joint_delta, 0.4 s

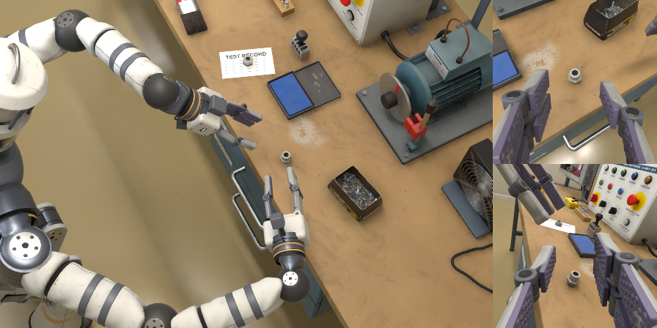R joints 103 58 120 56 154 74 -96, 580 -300 126, 39 91 -11, 89 -34 29, 38. L joints 134 -4 96 70 -115 -65 51, 577 -167 130, 66 -39 -64, -51 -86 0, 50. Torso joints 326. Camera 194 -847 1601, 21 38 -90, 89 -46 1

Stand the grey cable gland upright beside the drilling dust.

done
